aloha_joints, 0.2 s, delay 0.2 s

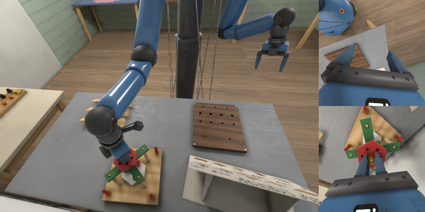R joints 26 41 59 0 -99 34, 602 -477 201, 0 -1 -100, 87 49 0, 20. L joints 17 -20 143 0 -112 -66, 310 287 233, 19 6 -98, 73 66 18, 94. Torso joints 818. Base. Camera 845 -347 721, -65 6 -76, 19 98 -8
[0.299, -0.347, 2.501, -0.002, -1.957, -1.147, 1.00, 0.462, 0.708, 1.022, -0.005, -1.728, 0.596, 0.22, 0.818, 0.000, 0.000, 0.000]

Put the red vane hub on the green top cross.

[0.300, -0.347, 2.501, -0.002, -1.957, -1.147, 1.00, 0.462, 0.707, 1.021, -0.005, -1.726, 0.605, 0.38, 0.818, 0.000, 0.000, 0.000]
